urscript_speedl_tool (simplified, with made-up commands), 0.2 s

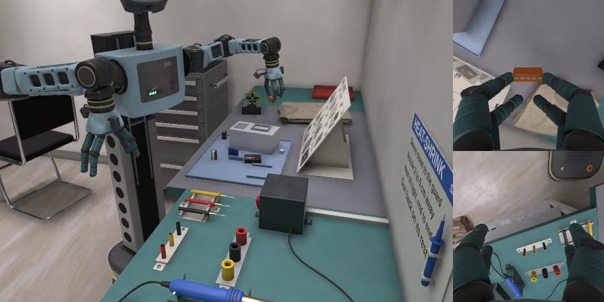R -303 382 792, 0 100 0, 60 0 80, 112, tips 19 -66 131, 19 66 131, -19 66 131, -19 -66 131. L 212 430 1525, 14 99 4, -33 1 94, 38, tips 19 26 131, 19 -28 131, -19 -16 129, -19 15 129. Base. Camera 602, -1 42 91, 100 2 0

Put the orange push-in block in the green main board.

right: speedl(in_tool([0.002, 0.000, 0.000, 0.00, 0.00, 0.00]), a=5)
right: rq_move(0)
right: set_thumb([0.000, 0.000, 0.000])
right: set_index([0.000, 0.000, 0.000])
right: set_middle([0.000, 0.000, 0.000])
right: set_ring([0.000, 0.000, 0.000])
left: speedl(in_tool([-0.058, 0.233, 0.011, -0.09, -0.04, -0.60]), a=5)
left: rq_move(203)
left: set_thumb([0.000, 0.008, 0.001])
left: set_index([0.000, -0.014, 0.005])
left: set_middle([0.000, -0.015, 0.001])
left: set_ring([0.000, 0.011, 0.006])
set_base([0.000, 0.000, 0.00])
